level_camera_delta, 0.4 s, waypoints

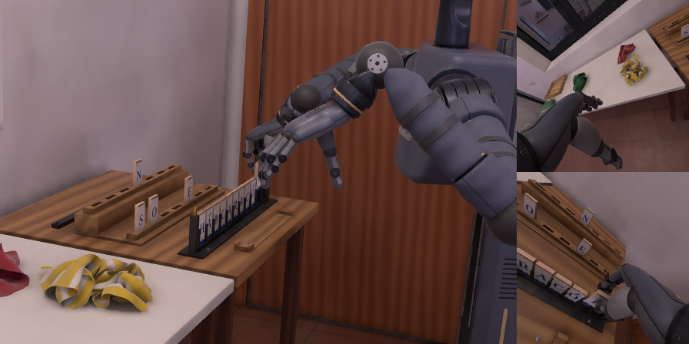R 33 546 2129, -3 100 2, -94 -3 34, 3, tips 15 37 124, 24 55 125, 7 55 125, -10 42 56, -22 42 51. L 93 361 1343, 0 100 0, 100 0 3, 96, tips 15 12 123, 21 -106 124, 4 -106 125, -13 -107 122, -28 -104 102. Base. Camera 654, 2 25 97, 100 -6 0

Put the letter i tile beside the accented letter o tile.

R500521500500500500497t502507497i499496498m500496498r500501500l501500500 L500500500 B500500500
